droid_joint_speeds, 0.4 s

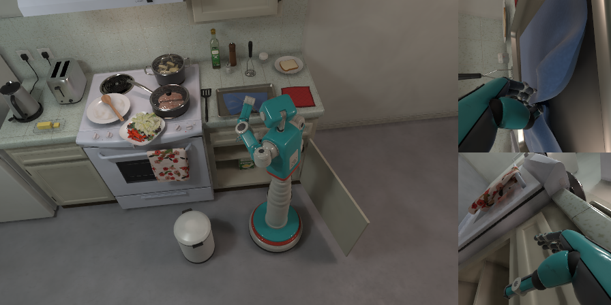R joints -3 11 -24 120 -3 -45 10, 335 -39 765, 39 15 -91, 85 31 42, 63, tips 10 -8 81, 14 70 82, 3 70 83, -8 70 80, -19 69 68. L joints 88 -21 -70 49 53 -57 -20, 416 -198 927, 47 5 -88, -17 99 -3, 0, tips 12 -32 77, 14 -42 82, 2 -42 82, -8 -40 80, -18 -41 73. Torso joints 293. Camera -499 966 2346, 42 -45 -79, -77 -64 -5

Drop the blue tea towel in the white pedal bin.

[-0.01, 0.00, 0.00, 0.00, -0.01, 0.01, 0.00, 0.00, 0.000, 0.000, 0.000, 0.000, 0.000, 0.000, 0.000, 0.000, 0.000, 0.000, 0.000, 0.000, 0.000, 0.000, 0.000, 0.40, 0.25, -0.19, 0.37, 0.42, -0.13, 0.23, 1.00, 0.000, -0.010, -0.003, -0.001, 0.010, -0.001, 0.001, 0.007, -0.002, 0.000, 0.008, 0.000, -0.001, 0.007, 0.000, 0.001]
